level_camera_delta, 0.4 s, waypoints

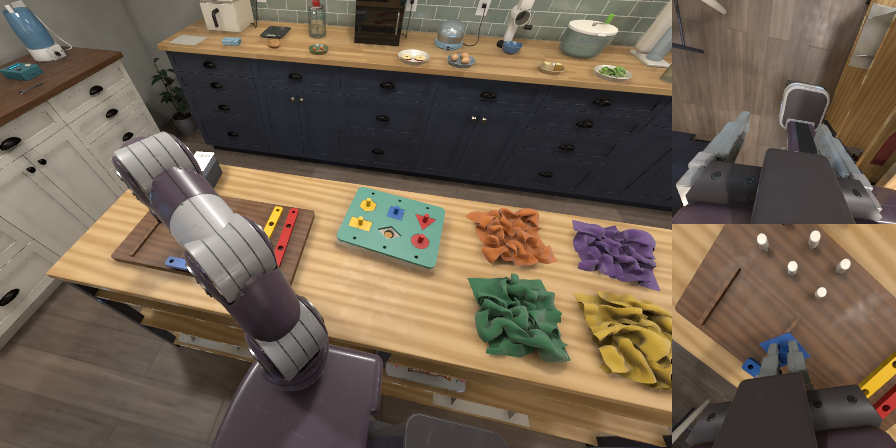R -450 621 508, -18 96 22, 79 0 61, 15. L -415 566 -226, 0 100 0, 21 0 98, 94. Base. Head -78 51. Camera 752, 0 78 62, 100 0 0

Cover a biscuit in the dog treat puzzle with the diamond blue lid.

R652497520500517499493 L500500500500500500500 B500500500
